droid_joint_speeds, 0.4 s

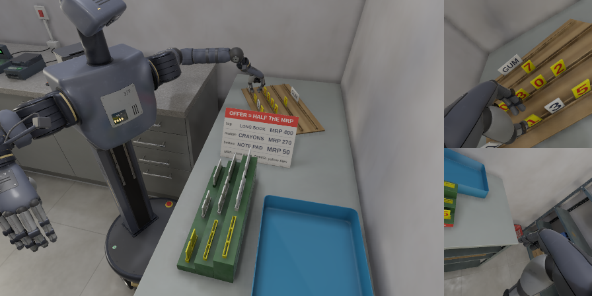R joints 115 94 -81 137 85 -92 52, 369 -360 1155, 0 0 -100, 98 -17 0, 96, tips 15 -12 123, 21 106 124, 4 106 125, -13 107 122, -28 104 102. L joints 111 142 -104 104 62 -57 19, 157 718 941, 1 1 -100, -61 -79 -2, 16, tips 15 -32 124, 24 -62 125, 7 -63 125, -10 -41 66, -21 -39 60. Torso joints 713. Base. Camera 884 -344 1641, -51 55 -66, 74 67 -1

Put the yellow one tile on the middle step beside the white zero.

[0.01, 0.00, 0.01, -0.01, 0.01, -0.01, 0.00, 0.00, 0.000, 0.000, 0.000, 0.000, 0.000, 0.000, 0.000, 0.000, 0.000, 0.000, 0.000, 0.000, 0.000, 0.000, 0.000, -0.02, -0.02, -0.22, -0.06, -0.08, 0.23, 0.08, 0.86, 0.000, -0.003, 0.000, 0.000, 0.005, 0.000, 0.000, 0.005, 0.000, 0.000, 0.000, 0.000, 0.000, 0.000, 0.000, -0.003, 0.000, 0.000, 0.000]
